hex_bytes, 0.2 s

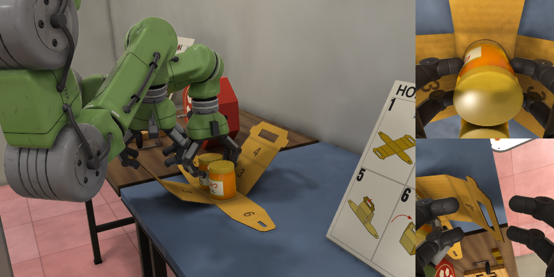R -137 318 900, -13 95 28, -98 -8 -19, 47, tips 18 -32 131, 18 31 131, -18 31 131, -18 -31 131. L -24 405 1038, 0 100 0, 91 0 42, 43, tips 18 32 135, 18 -27 131, -18 -27 130, -18 30 132. Base. Camera 439, -2 29 96, 100 8 0

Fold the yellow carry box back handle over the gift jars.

800800800800800800A0D80080080080080080080080080080080080080F7FC7D78028027D5C6C8007EE7FC8008107FC8008127FB8007F27FD800800800
